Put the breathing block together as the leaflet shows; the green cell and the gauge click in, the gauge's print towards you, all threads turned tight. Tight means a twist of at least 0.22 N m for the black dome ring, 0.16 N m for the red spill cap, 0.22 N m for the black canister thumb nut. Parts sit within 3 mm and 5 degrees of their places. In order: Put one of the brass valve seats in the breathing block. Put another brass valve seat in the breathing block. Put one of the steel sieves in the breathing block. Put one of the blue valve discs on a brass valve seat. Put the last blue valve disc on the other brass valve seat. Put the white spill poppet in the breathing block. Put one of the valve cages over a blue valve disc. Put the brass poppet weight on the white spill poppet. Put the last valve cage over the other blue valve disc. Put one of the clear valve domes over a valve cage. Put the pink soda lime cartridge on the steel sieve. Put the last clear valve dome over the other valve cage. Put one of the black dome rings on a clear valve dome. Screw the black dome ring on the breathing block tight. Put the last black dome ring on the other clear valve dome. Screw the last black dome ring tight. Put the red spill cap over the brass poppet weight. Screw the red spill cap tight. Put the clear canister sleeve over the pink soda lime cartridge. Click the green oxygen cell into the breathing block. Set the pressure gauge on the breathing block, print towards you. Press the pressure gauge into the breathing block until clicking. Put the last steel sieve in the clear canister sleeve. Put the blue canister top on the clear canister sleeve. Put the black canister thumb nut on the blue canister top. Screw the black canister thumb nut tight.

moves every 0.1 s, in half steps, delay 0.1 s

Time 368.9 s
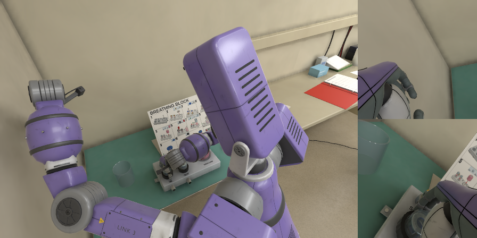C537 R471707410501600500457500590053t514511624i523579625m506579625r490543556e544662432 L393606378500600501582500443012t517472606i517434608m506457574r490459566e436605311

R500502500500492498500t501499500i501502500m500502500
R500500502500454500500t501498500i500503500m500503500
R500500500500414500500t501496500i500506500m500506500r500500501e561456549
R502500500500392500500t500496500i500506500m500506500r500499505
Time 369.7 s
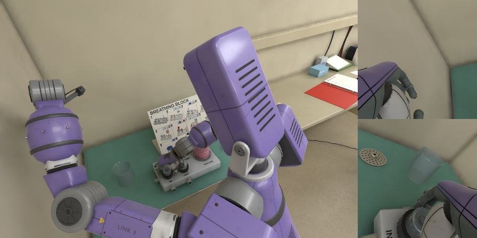C537 R471708410502600502401502514066t515506624i524587625m507587625r490541562e559650443 L394606379500600501582500443012t517472606i517434608m506457574r490459566e436605311

R500498500496412502500
R500498502498420502500
R500498502498422500500
R498498502498420500500
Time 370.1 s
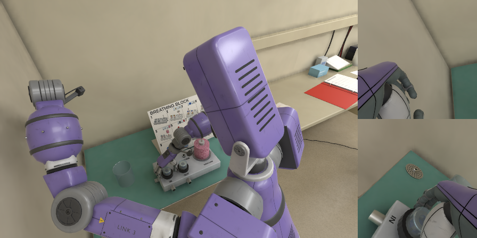C537 R471708410500600502411501454065t515506624i524587625m507587625r490540566e559638447 L393606379500600500582500443012t517472606i517434608m506457574r490459566e437605311

R498498500498416500500
R500498500498404500500
R502500498500394500500
R500500498500386502500
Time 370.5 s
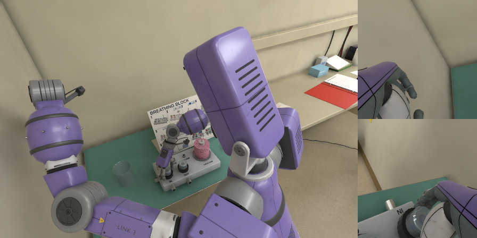C537 R471707411500600501455501411065t515506624i524587625m507587625r490540566e550638446 L393606379500600500582500443012t517472606i517434608m506457574r490459566e437605311

R500500498500382500500e399504464
R500500500500384500500
R500500502500384500500e399490452
R500500502502384498500e407482450
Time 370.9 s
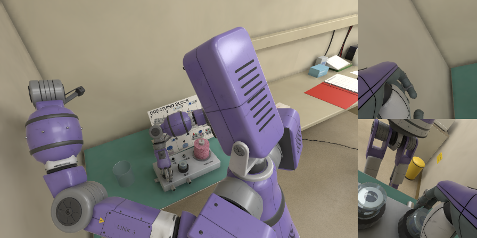C537 R471707410498600499534500406065t515506624i524587625m507587625r490540566e532640439 L393606379500600500582500443012t517472606i517434608m506457574r490459566e436605311

R500498502502392500500t500504500i500496500m500497500
R500500500502422498500t500506500i500495500m500495500
R500500502502458500500i500495500m500495500
R500500502502482500500t500505500i500495500m500495500
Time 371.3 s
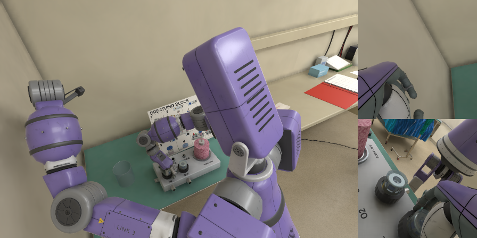C537 R471707410499600498584500445057t515511624i524583625m507583625r490540566e518638430 L393606378500600501582500443012t517472606i517434608m506457574r490459566e436605311

Rt500504500i500495500m500499500
Rt499500500i499500500
Rt500505500i499498500m500497500r500500499
Rt500510499i499495499m500494499r500500497
Rt501513499i500493500m500493499
